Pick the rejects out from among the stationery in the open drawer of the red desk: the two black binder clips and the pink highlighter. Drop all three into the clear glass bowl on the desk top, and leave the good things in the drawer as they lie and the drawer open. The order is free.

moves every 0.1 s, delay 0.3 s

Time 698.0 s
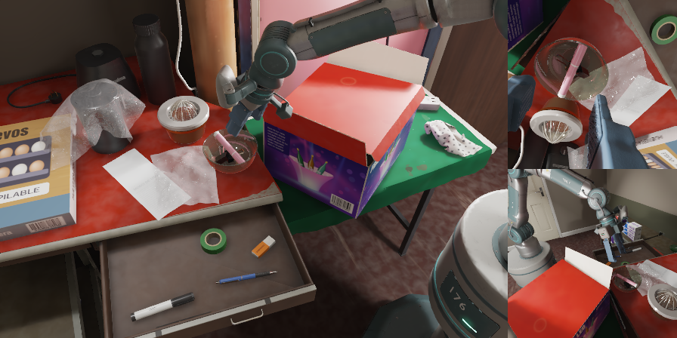C547 R483655426463590523436493424060e589562383

hold
hold
hold
hold
hold
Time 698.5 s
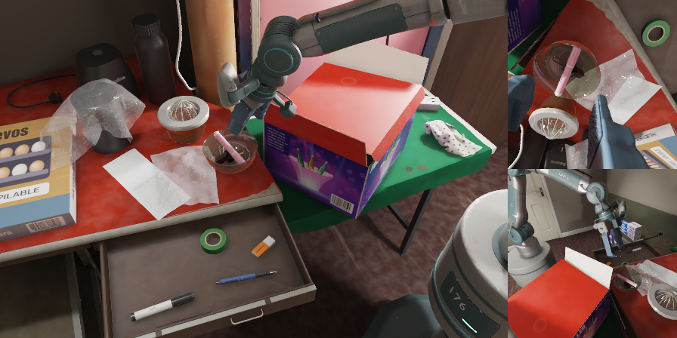C547 R483652423463590523436493424060e592560381

hold
hold
hold
hold
hold
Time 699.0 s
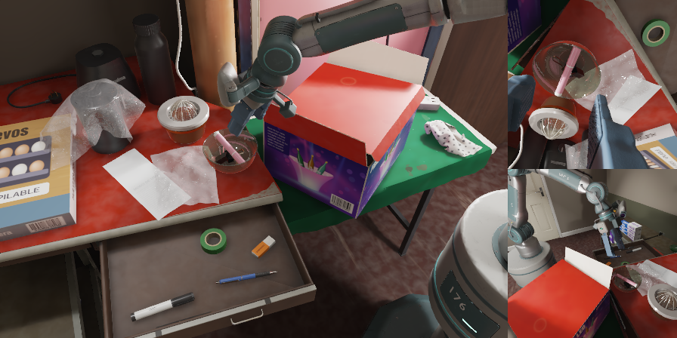C547 R484652423463590523436493424060e592560381

hold
hold
hold
hold
hold
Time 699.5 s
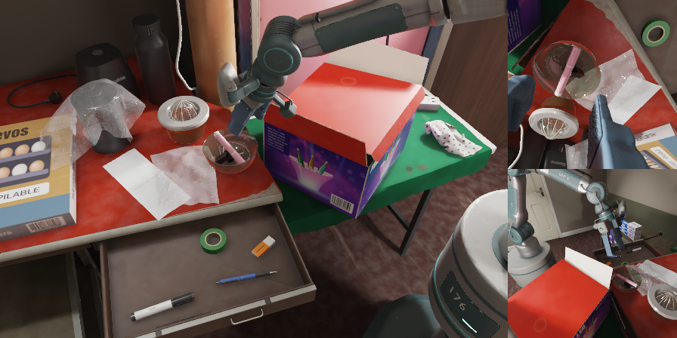C547 R484652423463590523436493424060e592560381

done
